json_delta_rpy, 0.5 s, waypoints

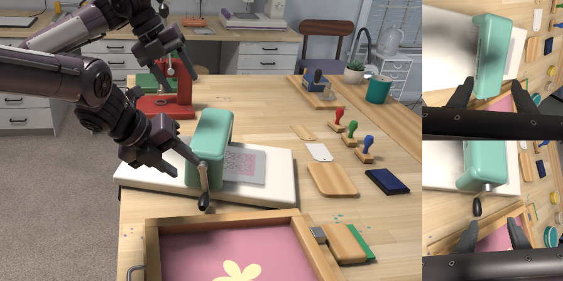R 662 -76 1054, 68 18 -71, 73 -23 64, 46. L 677 135 1147, 51 -14 -85, 82 -21 53, 60. Camera 586 -683 1475, 18 84 -51, 98 -17 6

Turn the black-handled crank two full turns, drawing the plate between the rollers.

{"right": {"position": {"x": 0.2, "y": 0.0, "z": 3.7}}, "left": {"position": {"x": 0.7, "y": 0.1, "z": -0.2}}}
